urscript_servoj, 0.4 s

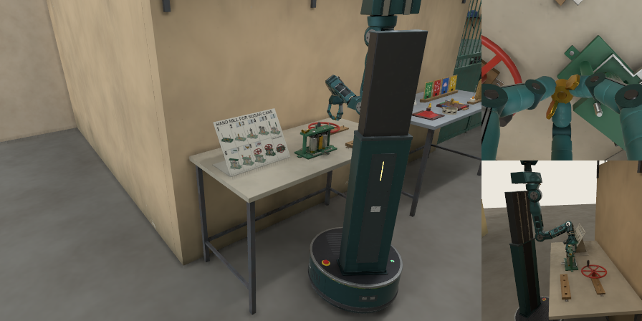R joints -30 -3 119 -41 -100 -120, 367 79 183, 1 -4 -100, -73 69 -4, 14, tips 0 -15 152, 14 8 151, -12 7 151. Torso joints 836. Base. Camera -1579 662 797, 91 0 -41, -1 -100 -3
servoj([-0.5286, -0.0457, 2.0720, -0.7142, -1.7397, -2.0938])
rq_move(232)
set_thumb([0.000, -0.015, 0.152])
set_index([0.014, 0.008, 0.151])
set_middle([-0.012, 0.007, 0.151])
set_torso([0.836])
set_base([0.000, 0.000, 0.0000])

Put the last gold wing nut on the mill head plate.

servoj([-0.7537, -0.0446, 2.1201, -0.7660, -1.8490, -2.0603])
rq_move(254)
set_thumb([0.002, 0.006, 0.140])
set_index([-0.004, -0.010, 0.137])
set_middle([-0.003, -0.007, 0.144])
set_base([0.000, 0.000, -0.0004])
